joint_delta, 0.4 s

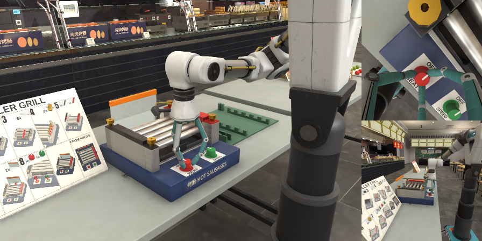R joints 40 30 -80 124 45 -100 165, 362 -30 858, 0 -2 -100, 20 -98 2, 25, tips 0 -18 198, 17 9 199, -16 10 199. Torso joints 490. Base. Camera -140 641 1326, 57 -73 -37, -80 -61 -2

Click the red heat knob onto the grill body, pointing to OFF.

R497500498494496506497484t500521493i470484487m529484487 B500500500
